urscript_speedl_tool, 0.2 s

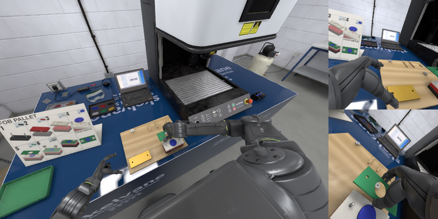R 22 617 363, 0 100 1, -44 -1 90, 53, tips 12 7 105, 20 73 105, 5 72 105, -9 35 47, -18 35 43. L -240 596 178, 65 61 44, 56 0 -83, 81, tips 13 11 103, 20 -89 104, 5 -89 105, -9 -34 56, -18 -32 50. Base. Head -26 47. Camera 722, 0 73 68, 100 0 0

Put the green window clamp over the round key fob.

speedl(in_tool([-0.040, -0.129, 0.018, 0.00, 0.00, 0.00]), a=5) # right
rq_move(134) # right
set_thumb([0.000, 0.000, 0.000]) # right
set_index([0.000, 0.000, 0.000]) # right
set_middle([0.000, 0.000, 0.000]) # right
set_ring([0.000, 0.000, 0.000]) # right
set_little([0.000, 0.000, 0.000]) # right
speedl(in_tool([0.001, 0.001, 0.001, 0.00, 0.00, 0.00]), a=5) # left
rq_move(0) # left
set_thumb([0.000, 0.000, 0.000]) # left
set_index([0.000, 0.000, 0.000]) # left
set_middle([0.000, 0.000, 0.000]) # left
set_ring([0.000, 0.000, 0.000]) # left
set_little([0.000, 0.000, 0.000]) # left
set_base([0.000, 0.000, 0.00])
set_head([0.00, 0.00])
